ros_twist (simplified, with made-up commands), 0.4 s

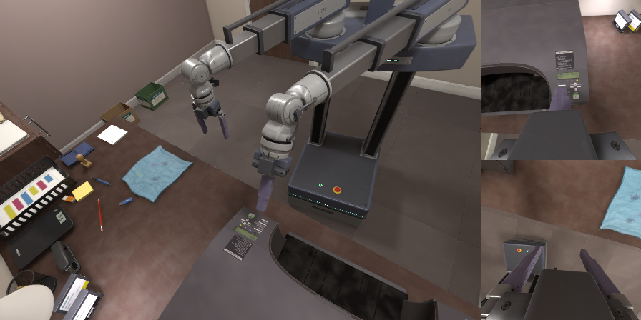R 582 -408 234, 0 0 -100, 0 -100 0, 80. L 808 -128 279, 58 -4 -81, -7 -100 -1, 0. Camera 1033 12 791, -51 -38 -77, -44 89 -15

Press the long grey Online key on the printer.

right_twist: {linear: {x: 0.000, y: 0.002, z: -0.096}, angular: {x: 0.00, y: 0.00, z: 0.00}}
right_gripper: {position: 0.080}
left_twist: {linear: {x: -0.002, y: -0.001, z: -0.092}, angular: {x: 0.00, y: -0.03, z: 0.00}}
left_gripper: {position: 0.000}
